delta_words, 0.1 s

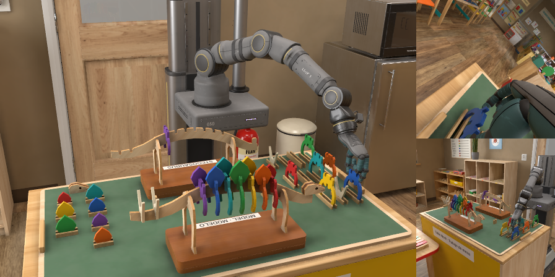R 407 571 1103, 0 100 0, 31 0 -95, 28, tips 13 10 104, 13 65 105, 5 37 58. Base. Camera 653, 0 39 92, 100 0 0

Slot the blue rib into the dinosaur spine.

R down 1 close 15t500506499i501494499m500500499 B500500500
